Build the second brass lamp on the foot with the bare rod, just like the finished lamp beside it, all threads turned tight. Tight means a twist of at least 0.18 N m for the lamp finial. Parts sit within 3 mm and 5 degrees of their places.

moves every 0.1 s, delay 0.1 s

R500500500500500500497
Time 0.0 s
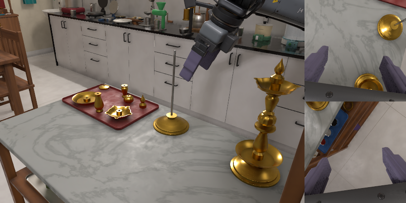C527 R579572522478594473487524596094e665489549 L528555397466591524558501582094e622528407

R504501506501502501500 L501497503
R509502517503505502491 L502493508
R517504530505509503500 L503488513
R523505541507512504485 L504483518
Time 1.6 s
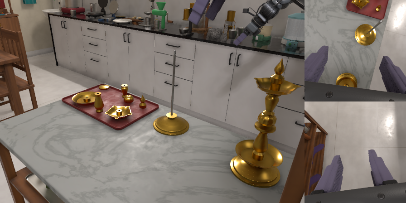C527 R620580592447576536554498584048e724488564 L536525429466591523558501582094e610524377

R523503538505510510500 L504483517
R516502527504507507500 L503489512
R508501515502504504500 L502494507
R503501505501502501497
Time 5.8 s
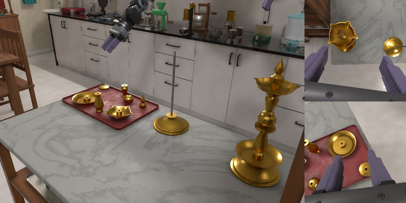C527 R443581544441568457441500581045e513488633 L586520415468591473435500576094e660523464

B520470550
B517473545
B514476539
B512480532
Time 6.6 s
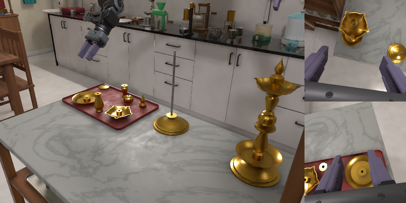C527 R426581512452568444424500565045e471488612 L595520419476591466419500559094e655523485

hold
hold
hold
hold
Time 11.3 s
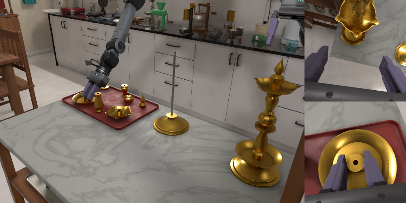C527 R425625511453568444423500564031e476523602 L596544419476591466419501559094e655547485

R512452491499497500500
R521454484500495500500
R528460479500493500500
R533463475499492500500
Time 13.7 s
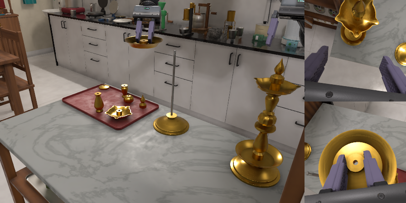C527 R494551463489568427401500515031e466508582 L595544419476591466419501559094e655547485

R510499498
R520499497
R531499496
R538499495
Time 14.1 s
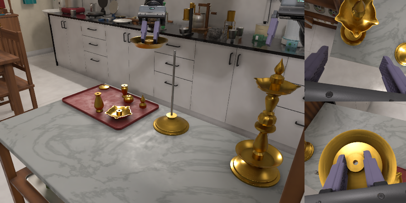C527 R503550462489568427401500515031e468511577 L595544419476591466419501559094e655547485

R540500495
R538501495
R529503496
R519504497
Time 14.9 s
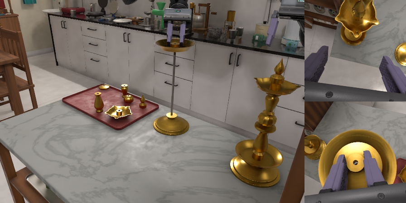C527 R521552459489568427401500515031e474516567 L595544419476591466419501559094e655547485

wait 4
R500499499
hold
hold
hold
R500500501
R499502501
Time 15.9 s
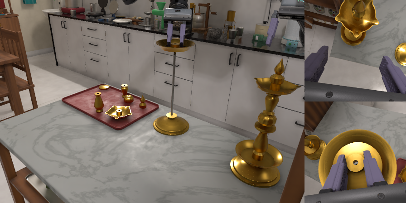C527 R521552459489568427401500515031e474516567 L595544419476591466419501559094e655547485

R499504501
R500505500
R500505500
R500504500
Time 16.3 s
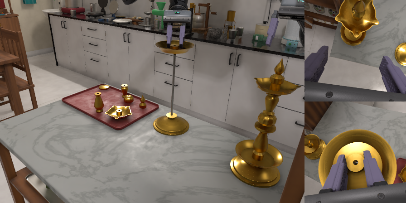C527 R521554459489568427401500515031e474516567 L595544419476591466419500559094e655547485

R500504500
R500505500
R500505500
R499504500
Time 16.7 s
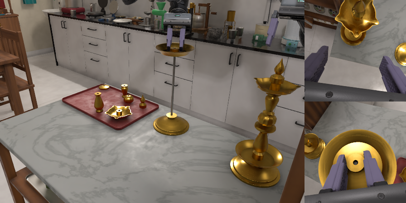C527 R521556459489568427401500515031e474516568 L595544419476591466419501559094e655547485

R499503500
R500501501
hold
hold
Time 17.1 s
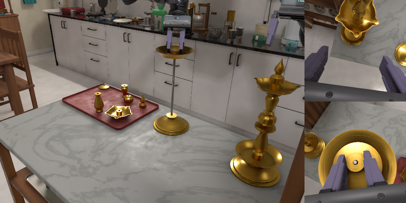C527 R521558459489568427401500515031e474516568 L595544419476591466419501559094e655547485

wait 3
R499499501
hold
hold
R499512501
R499527501
R500538501
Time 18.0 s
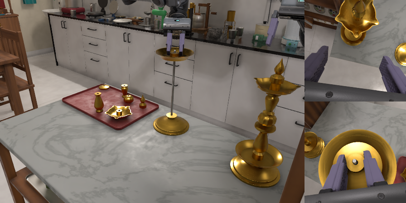C527 R521564459489568427401501515031e474517570 L595544419476591466419501559094e655547485

R499543501
R500545501
R500546501
R500546501
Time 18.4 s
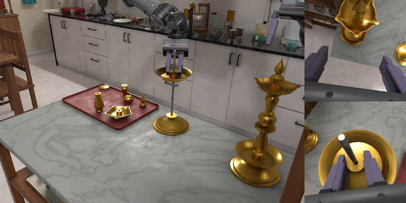C527 R521581459489568427401500515031e475519569 L595544419476591466419501559094e655547485

R500546501
R500546501
R500546501
R500543501
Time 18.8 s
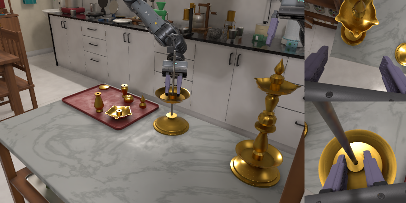C527 R521604459489568427401500515031e482526566 L595544419476591466419501559094e655547485

R500539501
R500528501
R500517500500500500515
R499508500
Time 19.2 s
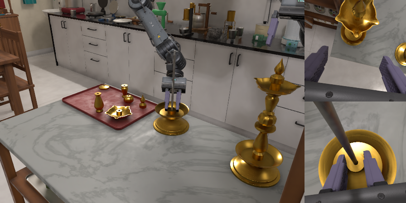C527 R521617459489568427401500515031e488530564 L595544419476591466419501559094e655547485

R500502501
hold
hold
hold
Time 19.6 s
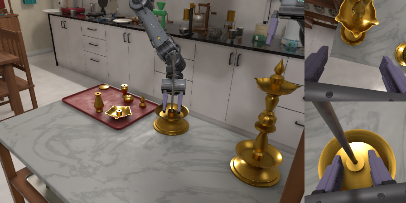C527 R521618459489568427401500515046e489530564 L595544419476591466419501559094e655547485

hold
R501493510
R501485522
R491480530501502500500
R479478530500504500500
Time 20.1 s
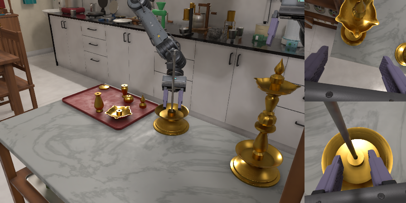C527 R521613466489568427401500515046e483528571 L595544419476591466419500559094e655547485

R465481522500505500500
R455487514500506500500
R450488508500507500500
R449489508500508500500 L500500500
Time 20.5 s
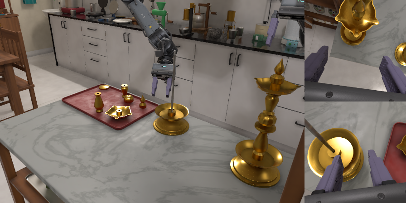C527 R507606474484568429403500522046e476523579 L595544419476591466419500559094e655547485

R449491509500508500500
R449493510500507500500
R448494509500507500500
R449497509500507501500
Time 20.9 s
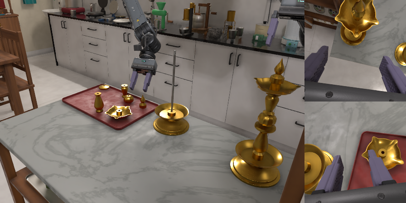C527 R482602479475568431406500535046e469515589 L595544419476591466419500559094e655547485

R449500509500507501500
R449501509500507500500
R449503509500506500500
R451505509500506500500
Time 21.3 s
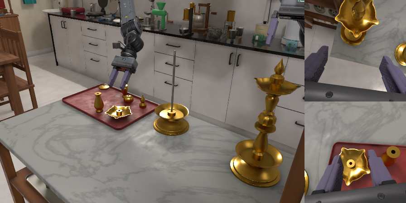C527 R459602483467568434410500545046e467512593 L595544419476591466419500559094e655547485

R462506507500505500500
R474505505500503500500
R487502503
R496500501
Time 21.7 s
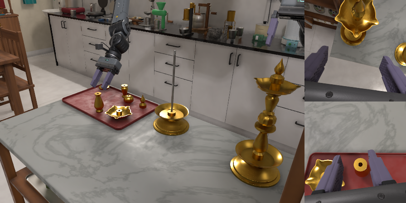C527 R444604486464568436413500550046e467511593 L595544419476591466419501559094e655547485

hold
hold
R500500500
R500503500
R500515499e504506493
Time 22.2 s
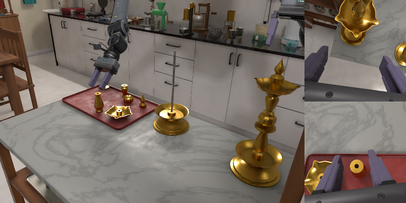C527 R443605486463568436413500550046e467512593 L595544419476591466419501559094e655547485

R501528499e508513486
R501539499499501500500e514520482
R501543500
R501535501
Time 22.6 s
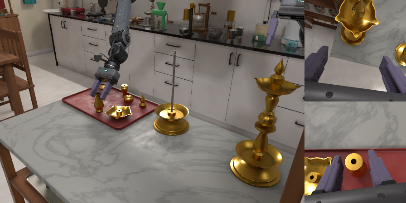C527 R444618486463568436414500550046e470517587 L595544419476591466419501559094e655547485

R500523501
R499511500
hold
hold
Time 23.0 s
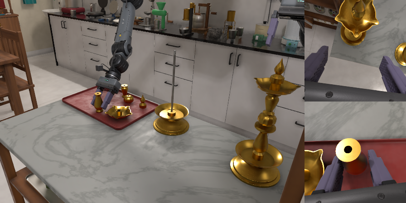C527 R444627486463567436414500550046e476524582 L595544419476591466419501559094e655547485

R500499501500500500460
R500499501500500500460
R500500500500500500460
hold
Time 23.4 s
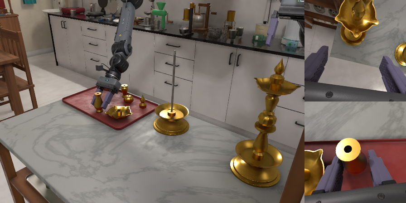C527 R444626486463567436414500550041e476523582 L595544419476591466419501559094e655547485

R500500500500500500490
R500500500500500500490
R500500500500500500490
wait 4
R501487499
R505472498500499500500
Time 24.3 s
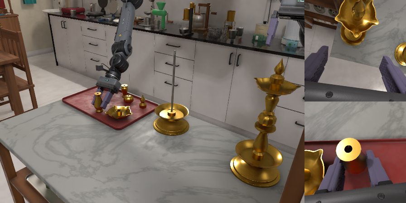C527 R445625486463568436414500550040e475522583 L595544419476591466419501559094e655547485

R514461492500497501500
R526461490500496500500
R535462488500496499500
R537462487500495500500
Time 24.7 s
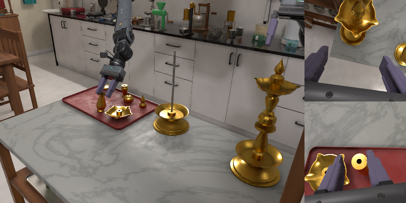C527 R455607482466568435411500546031e469514589 L595544419476591466419500559094e655547485

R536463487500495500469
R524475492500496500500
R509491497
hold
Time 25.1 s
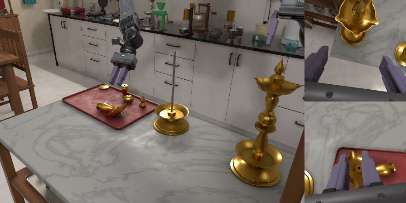C527 R465597479469568433409500541010e467511590 L595544419476591466419500559094e655547485

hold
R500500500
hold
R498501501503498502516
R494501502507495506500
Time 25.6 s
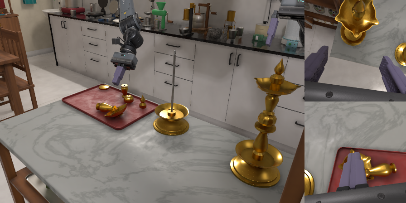C527 R465597479470568433409499541000e466511590 L595544419476591466419501559094e655547485

R491501503512491510532
R490503505518486515500
R490504505521482516540
R491505505522481516527
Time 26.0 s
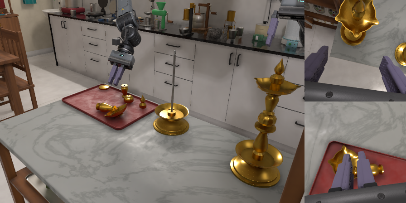C527 R461598480467576443406475522028e464506584 L595544419476591466419501559094e655547485

R490505505523480515500
R491505505524479513500
R490505505524479511500
R491506506523479510500
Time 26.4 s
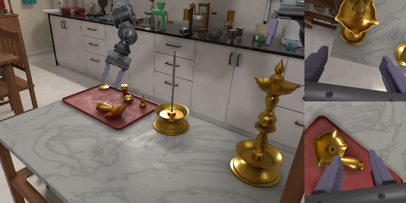C527 R457600483465585461413455479048e464501573 L595544419476591466419501559094e655547485

R491507505523478509500
R491508505524477507500
R491509505524477506500
R491511506524477504500
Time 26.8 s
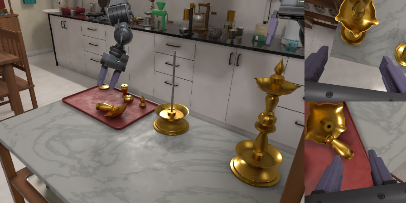C527 R453603485464591478430459441048e466498562 L595544419476591466419501559094e655547485

R491517506523478503500
R490524505520480501500
R492526504515485500500
R496522503507493500500
